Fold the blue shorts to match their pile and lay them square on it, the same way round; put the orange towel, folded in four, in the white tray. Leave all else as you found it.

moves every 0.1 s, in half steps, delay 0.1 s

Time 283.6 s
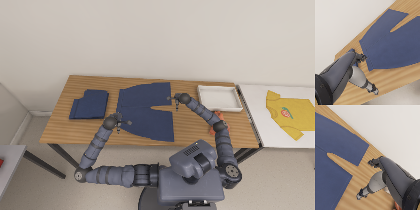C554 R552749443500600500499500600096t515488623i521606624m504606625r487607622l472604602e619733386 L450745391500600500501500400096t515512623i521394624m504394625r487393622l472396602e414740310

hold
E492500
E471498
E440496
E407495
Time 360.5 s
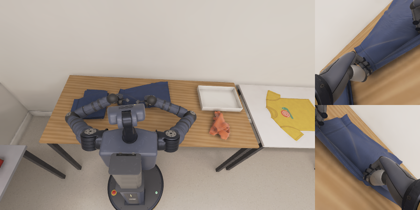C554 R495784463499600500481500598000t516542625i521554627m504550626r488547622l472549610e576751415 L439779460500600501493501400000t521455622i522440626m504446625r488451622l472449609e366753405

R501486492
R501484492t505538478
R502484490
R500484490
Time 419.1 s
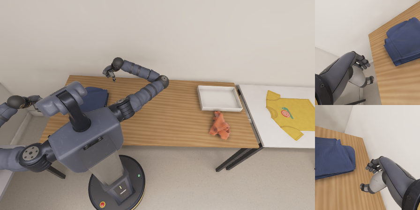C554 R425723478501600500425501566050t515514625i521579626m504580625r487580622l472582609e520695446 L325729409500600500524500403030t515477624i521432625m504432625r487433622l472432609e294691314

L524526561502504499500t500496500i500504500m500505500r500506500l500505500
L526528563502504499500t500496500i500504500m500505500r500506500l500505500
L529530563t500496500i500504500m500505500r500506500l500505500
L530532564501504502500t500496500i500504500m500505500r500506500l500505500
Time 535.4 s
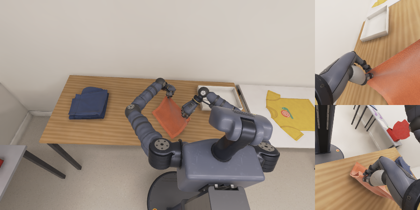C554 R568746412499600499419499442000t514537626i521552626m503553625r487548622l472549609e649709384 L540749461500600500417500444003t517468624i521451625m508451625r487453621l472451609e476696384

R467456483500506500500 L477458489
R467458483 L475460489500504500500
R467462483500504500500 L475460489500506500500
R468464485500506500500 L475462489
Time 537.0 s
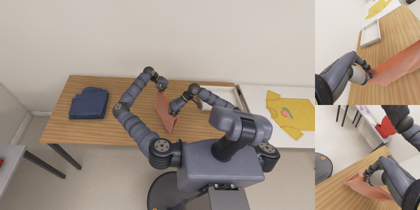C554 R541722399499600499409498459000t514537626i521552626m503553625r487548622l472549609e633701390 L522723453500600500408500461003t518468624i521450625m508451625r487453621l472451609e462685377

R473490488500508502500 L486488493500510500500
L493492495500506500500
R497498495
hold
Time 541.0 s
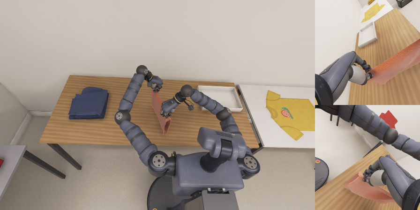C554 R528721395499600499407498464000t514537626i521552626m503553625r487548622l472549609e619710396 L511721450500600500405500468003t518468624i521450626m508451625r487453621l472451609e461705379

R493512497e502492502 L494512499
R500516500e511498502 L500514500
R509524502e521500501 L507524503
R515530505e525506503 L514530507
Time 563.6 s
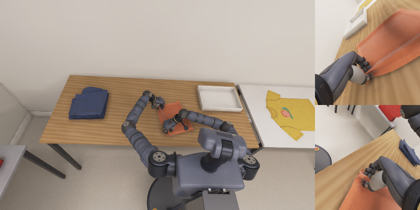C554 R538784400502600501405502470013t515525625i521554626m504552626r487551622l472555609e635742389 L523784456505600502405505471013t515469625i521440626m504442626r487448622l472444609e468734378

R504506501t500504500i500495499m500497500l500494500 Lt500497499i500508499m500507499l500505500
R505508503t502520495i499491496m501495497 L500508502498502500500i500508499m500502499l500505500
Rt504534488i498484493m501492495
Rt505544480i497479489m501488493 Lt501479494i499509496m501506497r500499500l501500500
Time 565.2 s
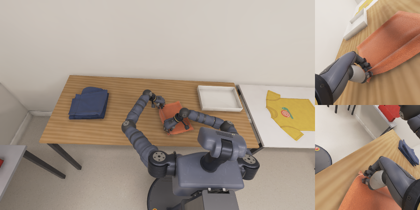C554 R539782400502600500405502470002t515532624i521548625m504548626r487548622l472549609e636741389 L524782456505600501404505471003t517463624i523445626m505445626r487453621l472451609e468733379

R500478500 L500478500
R500480500t505541480 L500480500
R502482500 L500482502
R502484500 L500484502
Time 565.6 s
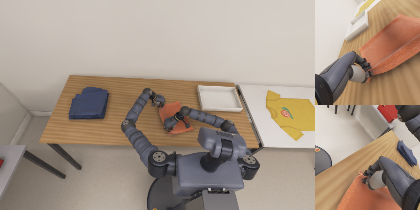C554 R539777400502600500405502470002t515532624i521548625m504548626r487548622l472549609e636739390 L523777456505600501404505471003t518463624i523445626m505445626r487453621l472451609e468732379

hold
R500498500
L500500498
hold
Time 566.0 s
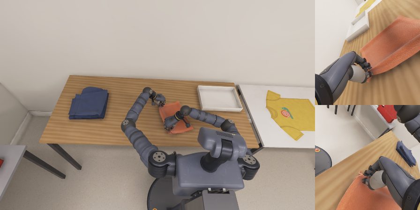C554 R539776400502600500405502470002t515532624i521549625m504548626r487548622l472549609e636738390 L524776457505600501404505471003t518463624i523445626m505445626r487453621l472451609e468731379

hold
hold
R502492500 L504494501
R506486501 L507486503
R509480502 L509480502
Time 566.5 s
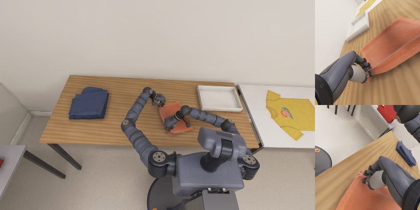C554 R539775401502600500405502470002t515532624i521549625m504548626r487548622l472549609e636738390 L524775457505600501404505471003t518463624i523445626m505445626r487453621l472451609e468731379

R511478502 L509478502
R511476502 L509476504
R509476504 L511474504
R509474504 L511474504e501482506
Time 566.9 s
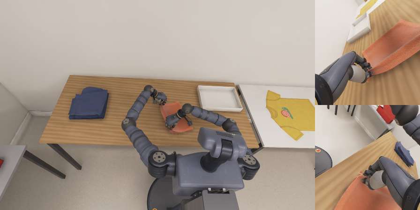C554 R541771401502600500404502470002t515532624i521549625m504548626r487548622l472549609e638736391 L526771457505600501404505472003t518463624i523445626m505445626r487453621l472451609e468729381

R511474502e510480506 L511476502
R511476502 L509476502
R511478502 L511478502
R509482502 L509480502
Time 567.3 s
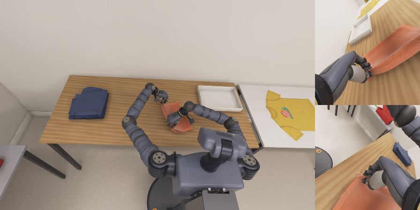C554 R544765402502600500405502470002t515532624i521549625m504548626r487548622l472549609e639732392 L528765458505600501404505471003t518463624i523445626m505445626r487453621l472451609e469726382

R507484503 L507484503
L504490501
R500496500
hold
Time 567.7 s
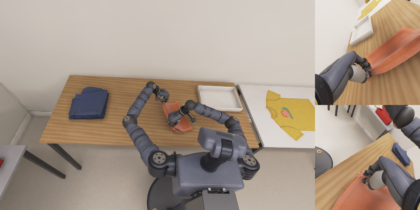C554 R545762402502600500404502470002t515532624i521549625m504548626r487548622l472549609e640731392 L530762458505600501404505471003t518463624i523445626m505445626r487453621l472451609e470724383

hold
hold
R495508497 L496508499
R491516496 L489516498
R489522496 L485522497
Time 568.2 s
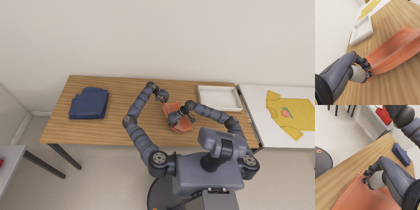C554 R544763402502600500405502470002t515532624i521549625m504548626r487548622l472549609e640731392 L529763458505600501404505471003t518463624i523445626m505445626r487453621l472451609e470724383

R487524497 L485524495
R485526495 L487526495
R484528493 L487526495
R484530493 L485530495
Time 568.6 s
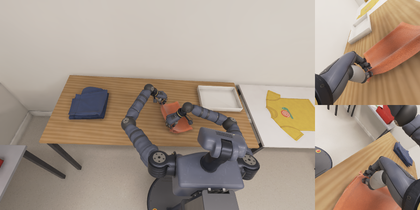C554 R542768401502600500404502470002t515532624i521549625m504548626r487548622l472549609e638734392 L526768457505600501404505471003t518463624i523445626m505445626r487453621l472451609e468727381

R485532495 L483530496
R487530495 L485532495
R487530495 L487530495
R488528494 L489528496
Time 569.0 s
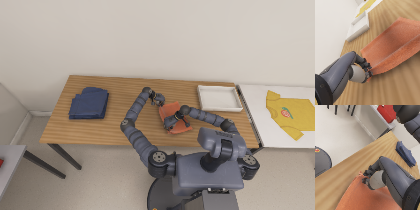C554 R538775400502600500405502470002t515532624i521549625m504548626r487548622l472549609e635737391 L522775456505600501404505471003t518463624i523445626m505445626r487453621l472451609e467730379

R489526496 L489526496
R491524498 L491522498
R493520497 L491520498
R497510497 L496512499
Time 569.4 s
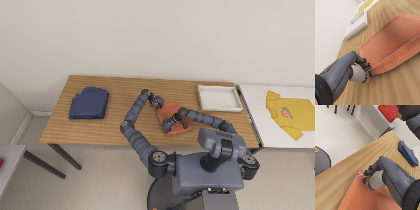C554 R536781399502600500405502470002t515532624i521549625m504548626r487548622l472549609e633740390 L520781456505600501404505471003t518463624i523445626m505445626r487453621l472451609e466733378

R500504498
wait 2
Rt504540481m501488493 Lt503462480
R500498500t503530488i498488494m500496496r500505501l499506501 Lt501473488i497513494m499507496r500494501l499495501
Rt501508497i499506499m500510498r500511501l498513501 Lt499495497i498497498m499495498r499484501l498487501
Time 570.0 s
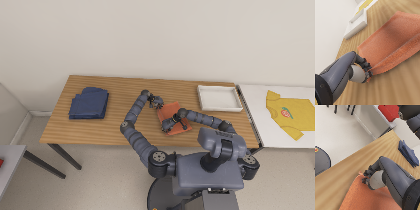C554 R535782399502600500405502470002t515532624i521549625m504548626r487548622l472549609e633741390 L520782455505600501404505471003t518463624i523445626m505445626r487453621l472451609e466733377

Rt500492500i500518500m500518499r499519500l500520500 Lt498512500i499486500m499488499r499481501l499477500
Rt500488500i501519499m501514499r501515499l501518500 Lt498515500i499486499m500486499r501488499l501483499
Rt500487501i501517499m501515500l501511499 Lt498516501i499488500m500487501r501491499
Rt500494500i500507500m500507500r501506500l501505499 Lt499507500i500495500m500495500r501494499l501497499
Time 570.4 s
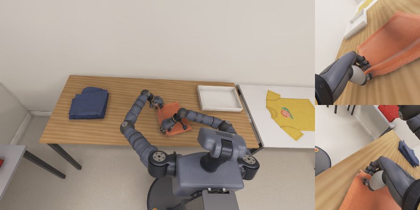C554 R535782399502600500405502470016t515531624i521561625m504562625r486563622l471565610e632741390 L520782455505600501404505471017t516468624i521436625m504437625r486436622l471433610e466733377

Rt500499500i500500501m500503500 Lt500501500i500500501
Rr500502500 Li500502500r500498500
Ri500498500 Lm500501500
L500498498t500499500
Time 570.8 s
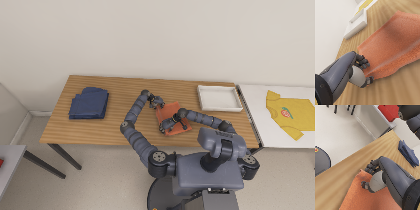C554 R535782399502600500405502470034t515523624i521571626m504571625r488571622l473573609e632741390 L520782455505600501404505471034t515478624i521429626m504429625r487429621l472428609e466733377

R500498500
R498498498 L498498500
R498498498 L498498500
hold
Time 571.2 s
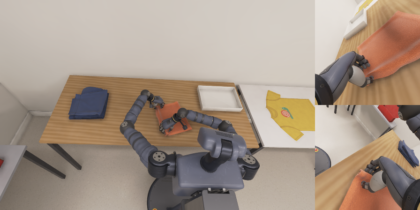C554 R535781399502600500405502470033t515523624i521570625m504571625r488571622l473573609e632741390 L520782455505600501404505471032t515477624i521430625m504429625r487429621l472428609e466733377

R500498500
L500498498
hold
hold
hold
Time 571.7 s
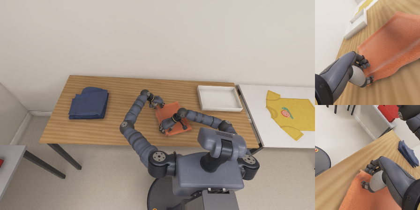C554 R535781399502600500404502470033t515523624i521570625m504571625r488571622l473573609e632741390 L519781455505600501404505471032t515477624i521430625m504429625r487429621l472428609e466733377

R496492499 L498494498
R493486497 L493486497
R491482496 L489482498
R491482496 L489482496e489484496
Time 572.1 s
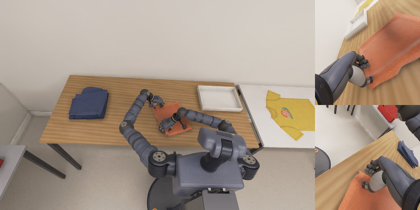C554 R534779399502600500404502470033t515523624i521570625m504571625r488571622l473573609e631740390 L518779455505600501404505471032t515477624i521430625m504429625r487429621l472428609e465733377

R491482496 L489480496
R491482498 L489480496
R491482498 L491482496
R491484498 L493484497
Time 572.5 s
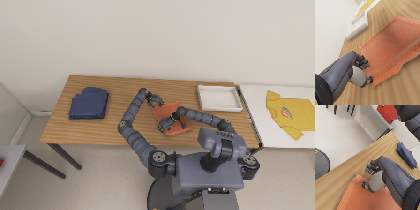C554 R532775398502600500405502470033t515523624i521570625m504571625r488571622l473573609e630738391 L516775454505600501404505471032t515477624i521430625m504429625r487429621l472428609e463730376

L496492499
hold
hold
L500500500
Rt500495500i500506500m500505500r500505500l500505500
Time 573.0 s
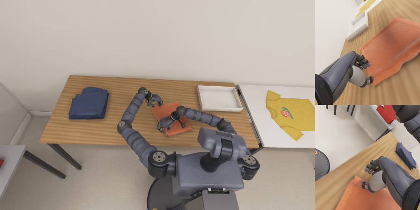C554 R531774398502600500405502470033t515523624i521570625m504571625r488571622l473573609e628737391 L515774454505600501404505471032t515477624i521430625m504429625r487429621l472428609e462729376

R506502501500500498500t500492500i500509500m500509500r500509500l500508500
R515504501502502498500
R521506501502502498500l500505500
R523508501502500498500t500498500l500502500
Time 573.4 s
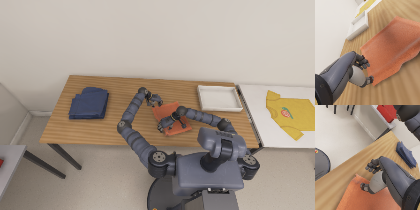C554 R533775398503600501404504471048t515516624i521578625m504579625r488579622l473580609e630737391 L515774454505600501404505471032t515477624i521430625m504429625r487429621l472428609e462729376

R523508501501500496500
R523508501501500496500
R519508502
R516506500502500498500
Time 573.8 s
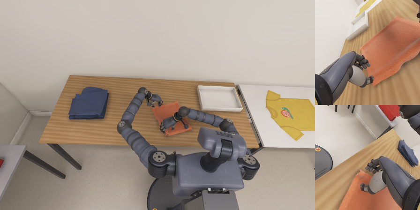C554 R538776399506600502404506471050t515515624i521579625m504580625r488579622l473582609e633737391 L515774454505600501404505471032t515477624i521430625m504429625r487429621l472428609e462729376

R510504500
hold
R500500500
Re501492504
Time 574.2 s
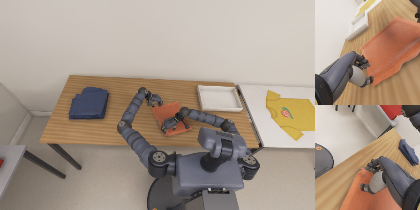C554 R540777399507600502404507471050t515515624i521579625m504580625r488579622l473582609e635738391 L515774454505600501404505471032t515477624i521430625m504429625r487429621l472428609e462729376

hold
hold
R500504500
R500508500
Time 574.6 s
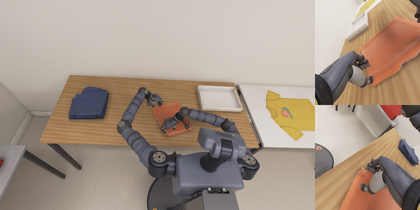C554 R540777399507600502404507471050t515515624i521579625m504580625r488579622l473582609e635737391 L515774454505600501404505471032t515477624i521430625m504429625r487429621l472428609e462729376

R500514500
R500516500
R500516500
R502516500
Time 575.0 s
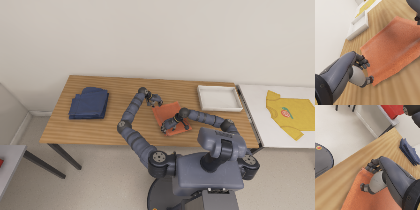C554 R540780399507600502404507471050t515515624i521579625m504580625r488579622l473582609e635738391 L515774454505600501404505471032t515477624i521430625m504429625r487429621l472428609e462729376

R502518500
R500516500
R500514500
R500512500
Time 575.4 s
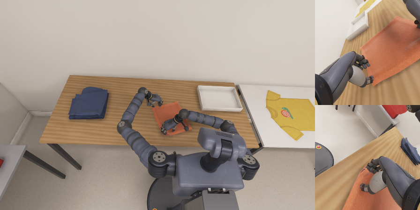C554 R540784399507600502404507471050t515515624i521579625m504580625r488580622l473582609e635740390 L515774454505600501404505471032t515477624i521430625m504429625r487429621l472428609e462729376

hold
R502504500m500500501
hold
Ri500501500
Rt500496500i500505500m500504501r500505500l500504500
R498504498t500485500i500515500m499515501r500515500l500512498
